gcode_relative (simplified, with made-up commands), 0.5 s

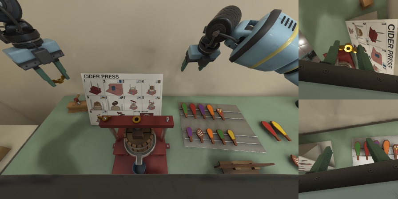R 617 -210 292, 41 3 -91, 7 -100 0, 80. L 478 337 327, 0 0 -100, 86 -51 0, 40. Base. Head 0 48. Camera 173 0 552, 67 0 -74, 0 -100 0

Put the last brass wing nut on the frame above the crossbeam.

T2 G91 G1 X-40.0 Y-108.4 Z4.3 A0.3 B-0.2 C-13.3 S29.9
